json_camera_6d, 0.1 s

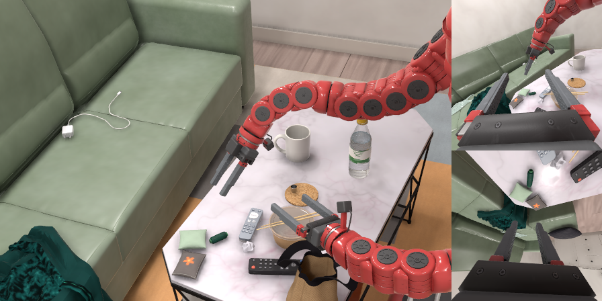R -16 94 1777, -51 82 26, 49 52 -70, 40. L 151 123 1547, -55 -43 71, 83 -19 53, 80. Camera 1835, -7 -77 -63
{"right": {"position": [-0.016, 0.094, 1.777], "rotation": [0.710, 0.224, 0.668, 0.490, 0.524, -0.697], "gripper": 0.040}, "left": {"position": [0.151, 0.123, 1.547], "rotation": [0.092, -0.880, -0.467, 0.827, -0.193, 0.528], "gripper": 0.080}}

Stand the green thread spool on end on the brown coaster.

{"right": {"position": [-0.015, 0.103, 1.784], "rotation": [0.710, 0.224, 0.668, 0.491, 0.524, -0.696], "gripper": 0.040}, "left": {"position": [0.151, 0.123, 1.547], "rotation": [0.093, -0.879, -0.467, 0.827, -0.193, 0.529], "gripper": 0.080}}
